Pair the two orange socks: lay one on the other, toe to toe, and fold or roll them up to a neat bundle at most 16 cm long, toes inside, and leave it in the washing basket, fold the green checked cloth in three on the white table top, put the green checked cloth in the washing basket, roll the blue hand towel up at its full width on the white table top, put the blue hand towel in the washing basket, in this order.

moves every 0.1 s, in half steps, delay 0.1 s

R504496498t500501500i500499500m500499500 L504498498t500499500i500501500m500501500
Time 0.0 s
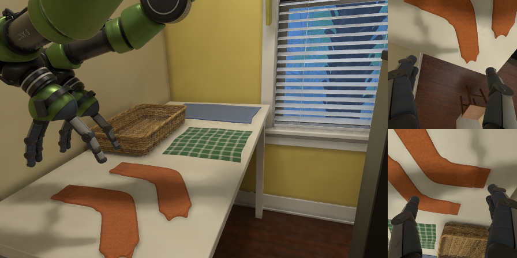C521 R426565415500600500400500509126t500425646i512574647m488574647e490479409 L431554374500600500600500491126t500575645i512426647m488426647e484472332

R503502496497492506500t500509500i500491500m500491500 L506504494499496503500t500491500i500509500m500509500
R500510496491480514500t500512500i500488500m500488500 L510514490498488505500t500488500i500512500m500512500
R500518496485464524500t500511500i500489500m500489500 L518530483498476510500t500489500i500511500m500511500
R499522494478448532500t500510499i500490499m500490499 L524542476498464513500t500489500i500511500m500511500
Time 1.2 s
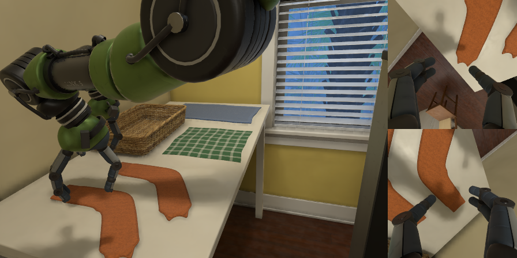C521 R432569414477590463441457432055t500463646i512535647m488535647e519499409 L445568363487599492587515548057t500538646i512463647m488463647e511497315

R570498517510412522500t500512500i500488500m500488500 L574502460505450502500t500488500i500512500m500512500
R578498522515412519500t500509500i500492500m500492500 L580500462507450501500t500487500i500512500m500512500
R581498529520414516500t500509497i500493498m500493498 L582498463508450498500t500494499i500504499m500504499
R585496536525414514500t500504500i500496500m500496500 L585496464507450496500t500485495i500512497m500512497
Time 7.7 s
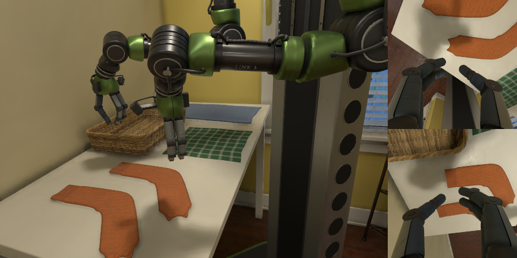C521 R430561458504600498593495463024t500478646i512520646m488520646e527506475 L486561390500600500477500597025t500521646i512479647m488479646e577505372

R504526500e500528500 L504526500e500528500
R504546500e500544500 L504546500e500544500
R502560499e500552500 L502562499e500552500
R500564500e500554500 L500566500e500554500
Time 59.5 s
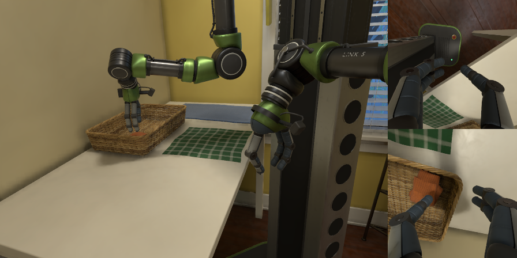C521 R445573474500600502508502400076t500453646i512546647m488546647e531523475 L541572386502600502409502459030t500524645i512477647m488477647e592501316

R574514375497430499500
R586512381497428499500
R596508390497424499500
R608506401497422499500
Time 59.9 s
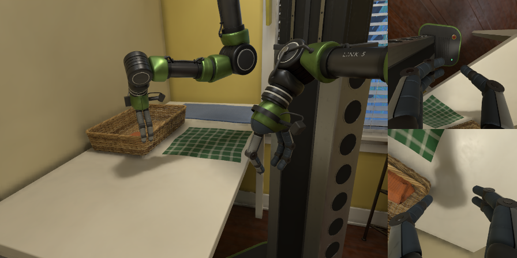C521 R458575455500600502546501411076t500453646i512546647m488546647e539521484 L541572386502600502409502459030t500524645i512477647m488477647e592501316

R618504412497418499500
R626504426497414499500
R631504439496410497500
R634504458496408497500
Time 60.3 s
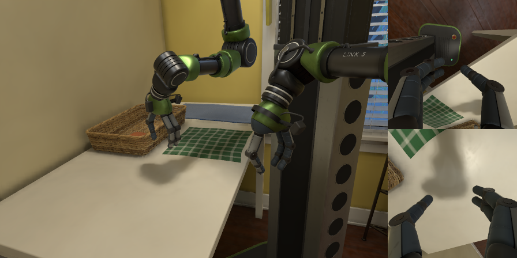C521 R477576442499600502580501441076t500453646i512546647m488546647e540517502 L541572386502600502409502459030t500524645i512477647m488477647e592501316

R634500474498406496500
R627496491498404496500
R619492507498404496500
R608486520497404495500
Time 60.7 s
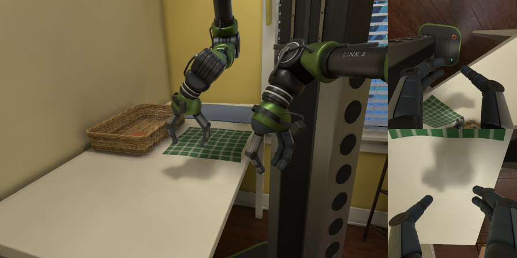C521 R497575439500600501599500488076t500453646i512546647m488546647e527510521 L541572386502600502409502459030t500524645i512477647m488477647e592501316

R596482528499408494500
R577482529500420496500
R557486526500438496500
R534492518499462498500
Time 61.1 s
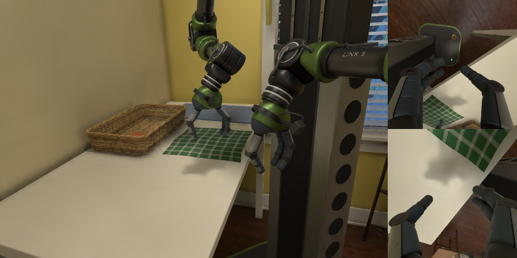C521 R511573443501600501594499534076t500453646i512546647m488546647e505502530 L541572386502600502409502459030t500524645i512477647m488477647e592501316

hold
hold
hold
hold
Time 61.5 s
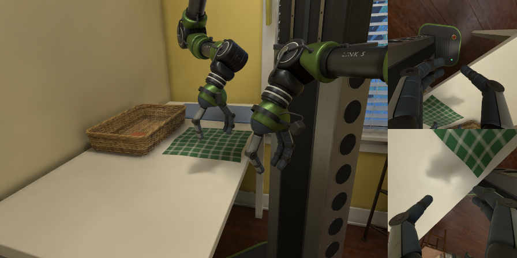C521 R513572444501600501591498541076t500453646i512546647m488546647e499501530 L541572386502600502409502459030t500524645i512477647m488477647e592501316

hold
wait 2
L499500498
hold
hold
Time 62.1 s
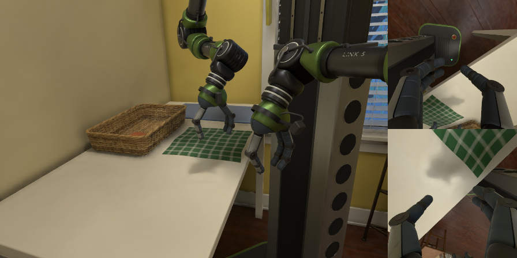C521 R513572444501600501591498541076t500453646i512546647m488546647e499501531 L540572386502600502409502459030t500524645i512477647m488477647e592501316

hold
hold
B499498494
B497493484
B495488471
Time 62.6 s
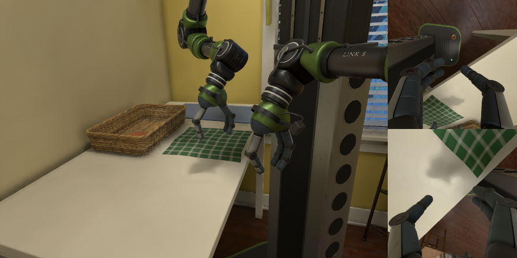C521 R513572445501600501592498540076t500453646i512546647m488546647e501501533 L540572387502600502409502459030t500524645i512477647m488477647e590500317

B493483460
B491478449
B489474440
B487471432
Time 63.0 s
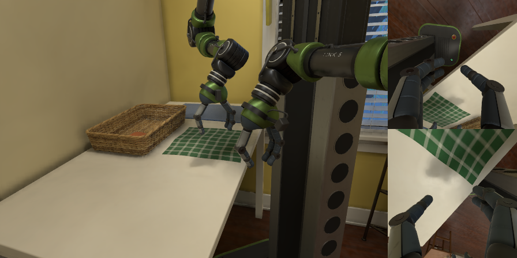C521 R515572459502600501596498529076t500453646i512546647m488546647e516501549 L535572398502600502404502471030t500524645i512477647m488477647e574501323

B485469426
B484467421
B484466419
B484466418
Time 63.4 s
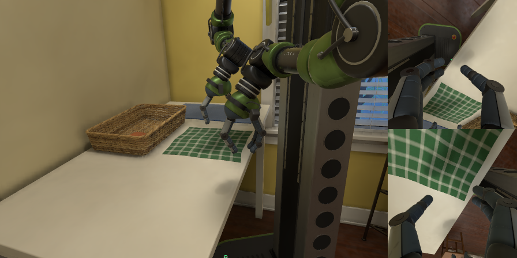C521 R523572483502600500600498508076t500453646i512546647m488546647e544501571 L529572419502600501400502492030t500524645i512477647m488477647e551500338

B484466418
B485467420
B486469425
B487472432
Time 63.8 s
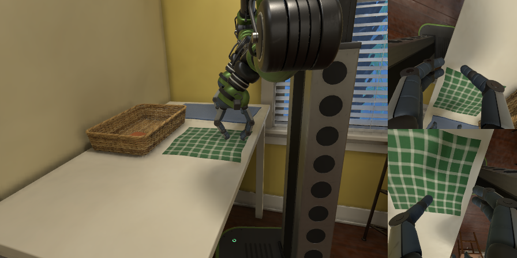C521 R537572506502600500599498485076t500453646i512546647m488546647e577501586 L528572442502600500401502515030t500524645i512477647m488477647e531501357

B488475440
B490479449
B493483460
B495488471
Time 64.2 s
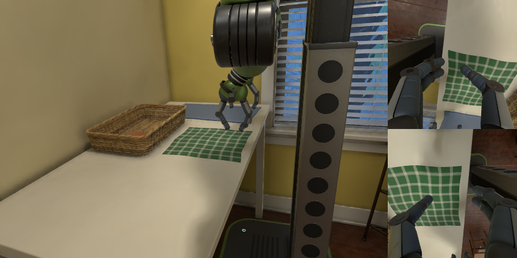C521 R550572519501600499595498468076t500453646i512546647m488546647e600501592 L531572458502600500405502531030t500524645i512477647m488477647e521501373

L498500496 B497493483
hold
hold
hold
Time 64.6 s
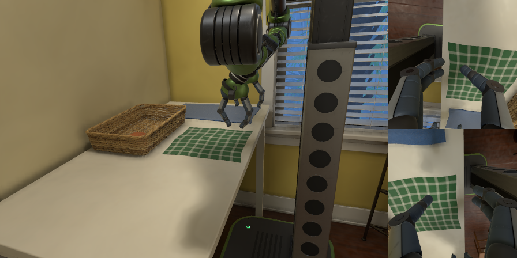C521 R554572522501600499593498464076t500453646i512546647m488546647e605501593 L532572462502600500406502535030t500524645i512477647m488477647e519500376

hold
hold
hold
R503506501t500507500i500493500m500493500 L503506501
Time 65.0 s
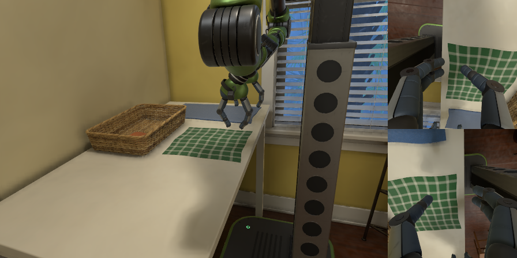C521 R553572522502600500593498465076t500453646i512546647m488546647e605501593 L532572462502600500406502535030t500524645i512477647m488477647e519500376

R500514500t500512500i500488500m500488500 L502514499
R499524498t500512500i500488500m500488500 L501524497
R499532498t500512500i500488500m500488500 L499532498
R502536499t500512500i500488500m500488500 L499536498
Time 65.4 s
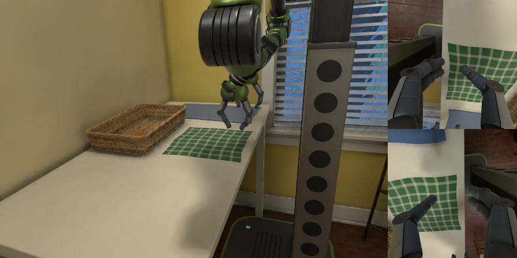C521 R554575522502600500593498464054t500464646i512535647m488535647e605501592 L532575461502600500406502535030t500524645i512477647m488477647e519501376

R502538499t500503500i500498500m500498500 L500538500
R503538501t500512497i500491498m500490498 L502538499
R500538500t500502500i500498500m500498500 L502538499
R501540502t500512497i500490498m500490498 L502540499
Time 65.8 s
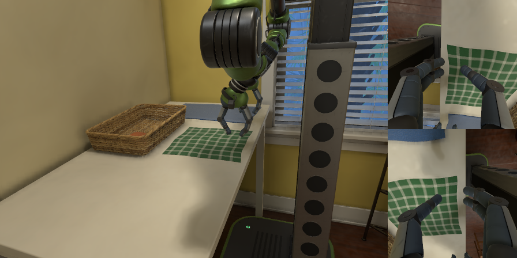C521 R554581522502600500593498464034t500475645i512526646m488525646e604502591 L532581461502600500406502535030t500524645i512477647m488477647e519502377

R500540500t500500501i500499501m500499501 L501538497
R502540499t500506499i500495499m500495499 L501538497
R502538499t500496502i500501501m500502501 L501538497
R500538500t500497501 L502540499
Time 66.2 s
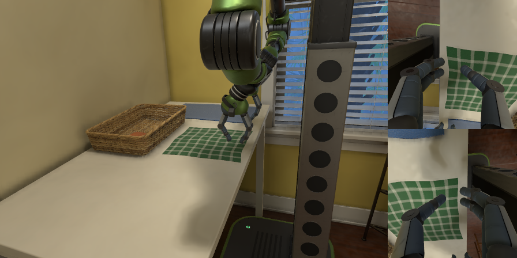C521 R554587522502600500593498464024t500480644i512522646m488521646e603503590 L532587461502600500406502535030t500524645i512477647m488477647e519503379

R500538500 L502540499
R501540502 L502540499
R501542502 L500542500
R500546500 L500546500
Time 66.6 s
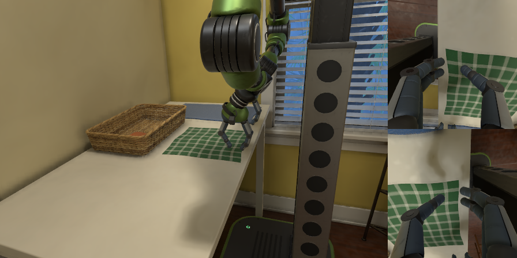C521 R554593522502600500593498464029t500476645i512522647m488523647e603505588 L532593461502600500406502535030t500524645i512477647m488477647e519504380

R500548500 L499548498
R502542499 L500542500
R502532499 L500532500
R502520499 L502520499
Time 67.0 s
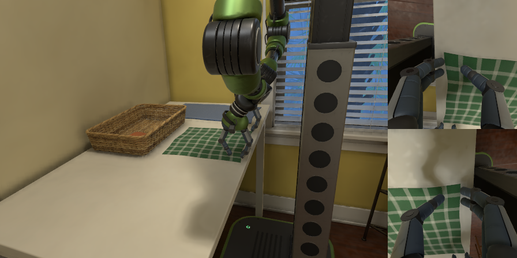C521 R554601522502600500593498464029t500476645i512523647m488523647e602507586 L532601461502600500406502535030t500524645i512477647m488477647e521506383

L502510499
hold
hold
R502504499499500498500t500503501i500496500m500496500 L502502499499500498500t500497501i500504500m500505500
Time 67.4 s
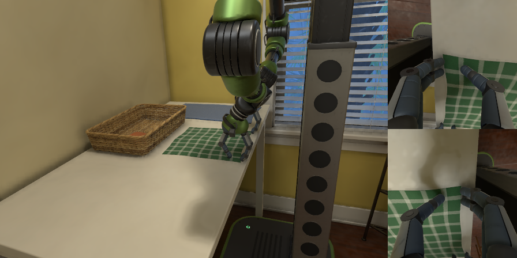C521 R554602522501600500593499464029t500477645i512523647m488523647e601507586 L532602461502600500406502535030t500524645i512477647m488477647e520506383

R500504500498500496500i500495500m500495500 L500502500498500496500t500496501i500505500
Rt500504501i500495500m500495500 Li500505500m500505500
R502506499497500495500t500504500i500495500m500495500 L502504499499500494500t500495500i500505500m500505500
R504506500499500494500t500505500i500495500m500495500 Lt500494500i500505500m500505500
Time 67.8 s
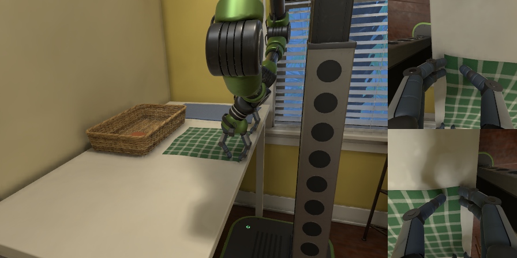C521 R553602522502600499593498464020t500480645i512517647m488518647e603507585 L532602461503600500406503535022t500522646i512482647m488483647e522506383

R504506500499500494500t500499500i500495500m500495500 L504504498499500494500i500505500m500505500
R504506500499500494500i500495500m500495500 L504504498497500495500t500494500i500505500m500506500
R503506501497500495500i500495500m500495500 L504504498497500495500t500494500i500505500m500506500
R503506501497500495500i500495500m500495500 L502506499497500495500t500494500i500506500m500506500
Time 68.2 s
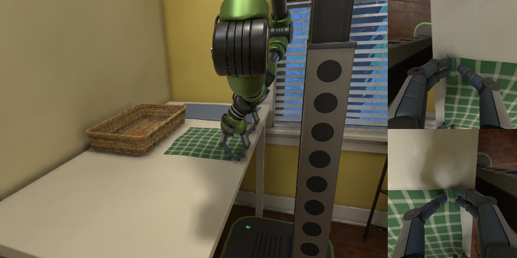C521 R553602522504600499593495465013t500481644i512512647m488512647e605507584 L532602461505600499407505535011t500516646i512488647m488489647e525506382

R503504501497500495500i500495500m500494500 L502506499497500495500t500494500i500506500m500506500
R503506501499500494500i500495500m500494500 L501506497499500494500t500495500i500506500m500506500
R503506501499500494500i500495500m500494500 L503504496499500494500t500495500i500506500m500506500
Rt500498501i500494500m500494500 Lt500495500i500506500m500506500
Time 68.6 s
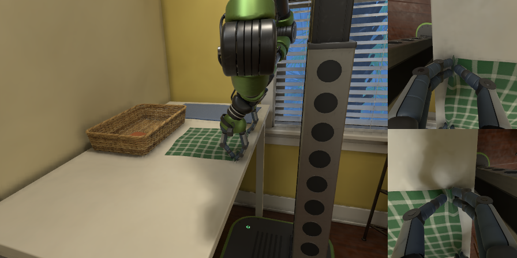C521 R553602522507600498593493465008t500481644i512506647m488506647e608507582 L532602461507600498407507535000t500512646i512494647m488495647e528506381

R503506501498500496500i500494500m500494500 L503506496498500496500t500494500i500506499m500505499
Rt500503500i500496498m500496498 Lt500488495i500510495m500510495
Rt500514495i500489494m500488494 Lt500477488i500519490m500519490
Rt500524489i500483489m500482489 Lt500470481i500525485m500525485
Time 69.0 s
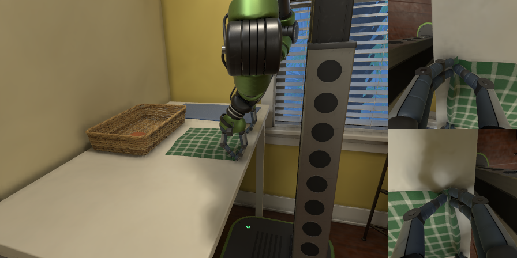C521 R553602522507600497593492465000t500485643i512499645m488499645e609507581 L532602461508600498407508535000t500510646i512495647m488497647e529506380

Rt500523488i500483489m500482489 Lt500471482m500524486
Rt500521489i500484490
Ri500484491 Lt500472483
L501504497
hold
R502498499 L503502496
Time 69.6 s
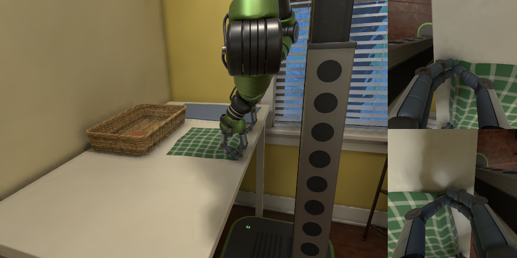C521 R554602522508600497593492465000t500487642i512498644m488498645e609507581 L532602461508600498407509535000t500510645i512496647m488497647e530506380

R505492497501500502500 L504494495501500502500
R512480496502500504500 L506484494502500504500
R515468494504500507500 L509472495501500506500
R518462495504500507500 L509464495502500508500
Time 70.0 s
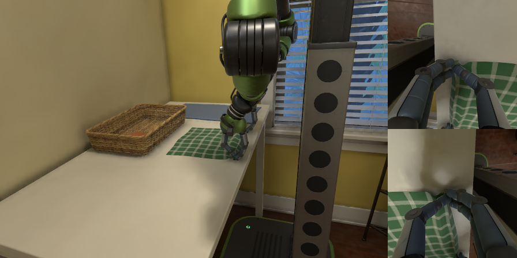C521 R555601522507600497593493465000t500487642i512498644m488498644e605506585 L533601461507600499407507535000t500510645i512496647m488497647e525506380

R515468494504500507500 L510468497
R510478497501500502500 L505476497
R498486501498500492500 L496486500496500493500
R488490507495500482500 L486490503493500483500
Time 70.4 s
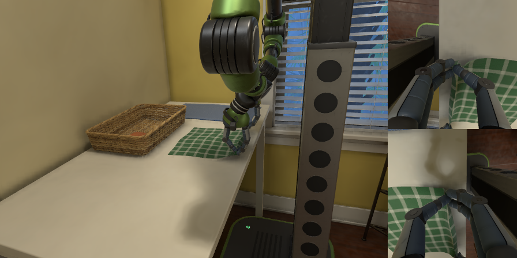C521 R556596521504600499594496465000t500487642i512498644m488498644e599505589 L533596460504600499407504536000t500510645i512496647m488497647e520505381

R478490510491500475500 L477490508490498476500
R472490511489500474500 L470490512491498475500
R464490513490500476500 L463492515491500475500
R458492515490500476500 L457492516491500475500
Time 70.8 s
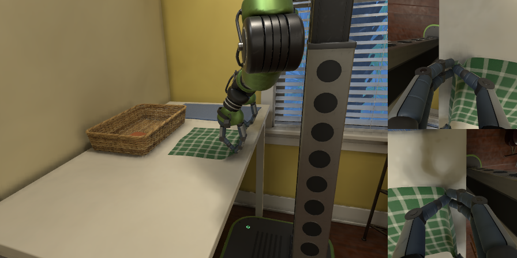C521 R554595522517598494592482465000t500487642i512498644m488498644e621506572 L531595461517598494408518534000t500509645i512496647m488497647e548506380

R446496522489500474500 L445496520490502473500
R431502528488500473500 L430502526489500472500
R427508530490500476500 L427508525491502475500
R439512526493500483500 L437512522
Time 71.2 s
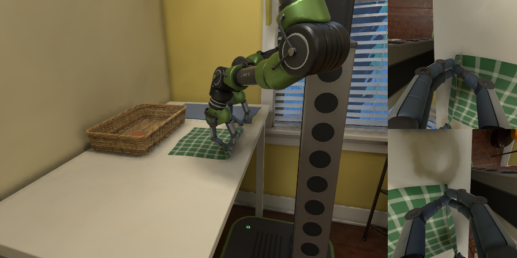C521 R545594525531594488588467466000t500487642i512497644m488498644e621513548 L523594465532594489412533533000t500509645i512496647m488498647e564513397

R460510519 L457512514497502490500
R481506510 L478508505498500496500i500524486
R493502504
hold
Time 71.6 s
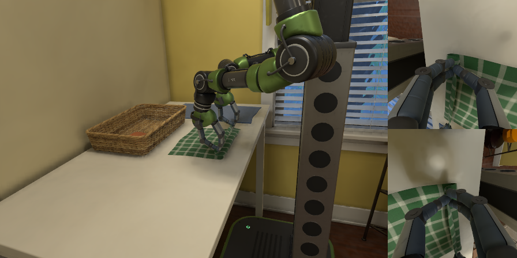C521 R539595528536592486586461467000t500487642i512497644m488498644e616516543 L516596467537592487414539533000t500509645i512496647m488497647e564516405

hold
R495508503 L495508503
R487516505501500502500 L489514506501500502500
R481520508 L485520506
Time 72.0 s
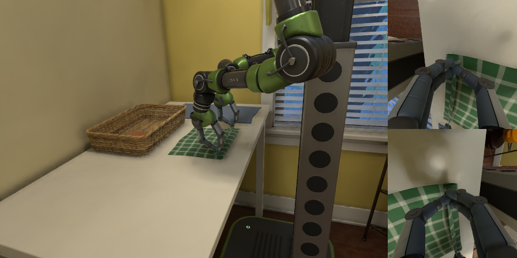C521 R538596528536592486586462467000t500487642i512497644m488498644e616516543 L515596467537592487414539533000t500509645i512496647m488497647e564516406

R481520508502500504500 L485518506502500504500
L490514503
R495508503
R498502501
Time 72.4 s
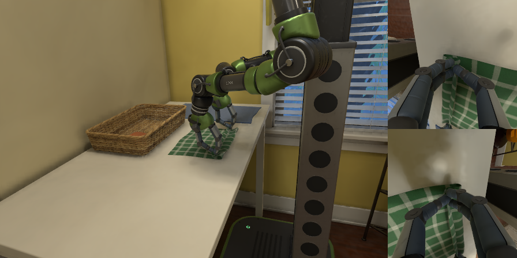C521 R536599529535593487587463467000t500487642i512497644m488498644e614517542 L513599468536593488413538533000t500509645i512496647m488497647e563517407

hold
L500500500
hold
R496500502 L494500501
R487500505 L487500505
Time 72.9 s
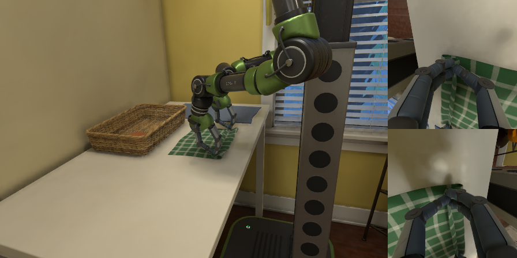C521 R536599529534593487587463467000t500487642i512497644m488498644e614517542 L513599468535593488413537533000t500509645i512496647m488497647e563517407

R478500510 L477500508
R474500511 L473500510
R478500510 L477500508
hold
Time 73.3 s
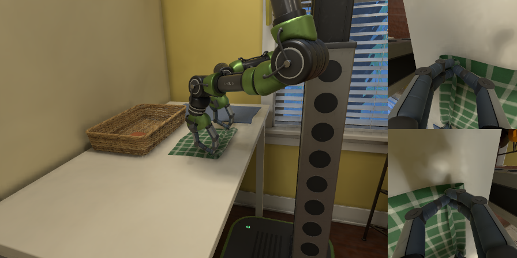C521 R532599530534593487587463467000t500487642i512497644m488498644e611518540 L510599469535593488413537533000t500509645i512496647m488497647e562518410

hold
hold
hold
R498498501t500520490i500485491m500484490 L498498501t500473484i500524487m500523487
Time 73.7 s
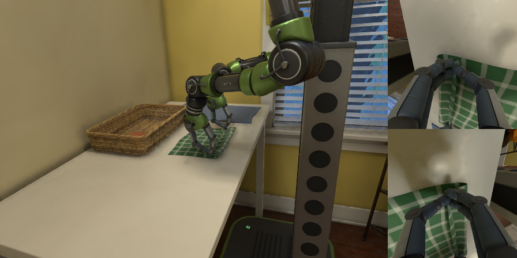C521 R531599531534593487587463467000t500487642i512497644m488498644e610518540 L508599470535593488413537533000t500509645i512496647m488497647e562518411

R495498503t500513495i500494496m500493495 L495498503t500482490i500514492m500513492
R490498503t500500501i500512501m500511500 L490498503t500500497i500496497m500494498
R488498504t500490503i500522503m500522502 L488498504t500513500i500483499m500481500
R487498505t500487503i500525502m500524502 L488498504t500517502i500479501m500479501
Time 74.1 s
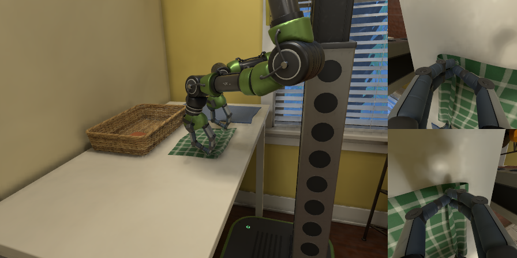C521 R530599531534593487587463467000t500488642i512503644m488503644e609519539 L507599470535593488413537533000t500509643i512495645m488495645e561518412

R488496504i500518502 L488498504t500515502i500482501m500483501
R488496504t500495501i500508501m500508501 L488496504t500506501i500493500m500493500
R488494504 L488494504501500502500i500498500
R487486505503500510500 L485486506503500510500
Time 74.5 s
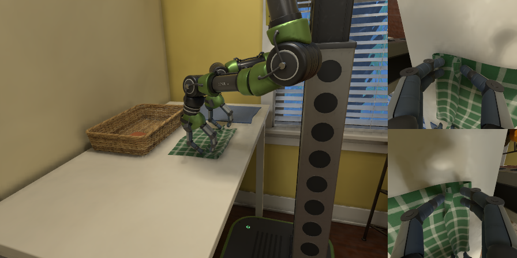C521 R528598532534593487587463467030t500476645i512523647m488523647e607519539 L505599471535593488413537533031t500524645i512476646m488477646e560519413

R481476508508500519500 L481476508506500520500
R474468511512500530500 L472468511512500530500
R461464516514500535500 L463464515514500535500
R440470523514500535500 L442470524514500535500
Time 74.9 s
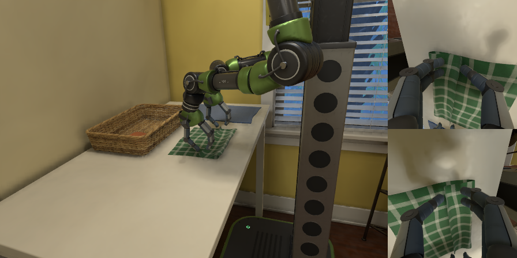C521 R524595533525596491590474466031t500475646i512523647m488523647e611518540 L502595472525596491410527534030t500524646i512476646m488477646e562518410

R418482530512500530500 L422482532512500530500
R397496537509500525500 L403496538509500525500
R388508541508500519500 L396508542506500520500
R398518538506500515500 L403518538506500515500
